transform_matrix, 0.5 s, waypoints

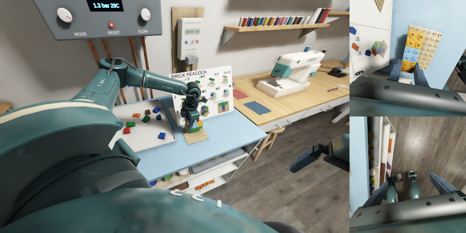R 394 -135 1008, 0 0 -100, 0 -100 0, 110. L 463 301 842, 1 0 -100, -49 -87 0, 30. Base. Head 43 42. Camera 90 57 1299, 54 51 -67, 68 -73 0
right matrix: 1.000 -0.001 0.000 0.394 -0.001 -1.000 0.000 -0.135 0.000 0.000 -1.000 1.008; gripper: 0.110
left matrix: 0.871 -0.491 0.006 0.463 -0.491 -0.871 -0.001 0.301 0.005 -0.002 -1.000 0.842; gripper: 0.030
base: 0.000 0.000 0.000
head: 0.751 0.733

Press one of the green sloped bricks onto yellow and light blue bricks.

left matrix: 0.871 -0.491 0.006 0.463 -0.491 -0.871 -0.001 0.301 0.005 -0.002 -1.000 0.847; gripper: 0.046
head: 0.748 0.733
